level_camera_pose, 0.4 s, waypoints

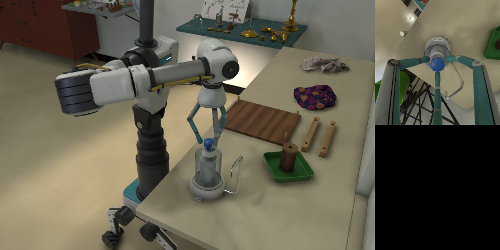R 72 610 830, 0 100 0, 95 0 -30, 43, tips 0 -28 199, 25 14 199, -24 14 199. Camera 806, 0 55 84, 100 0 0
R518652457500600500595500470043t500500500i500500500m500500500

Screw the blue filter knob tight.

R518652458500600500599500484043
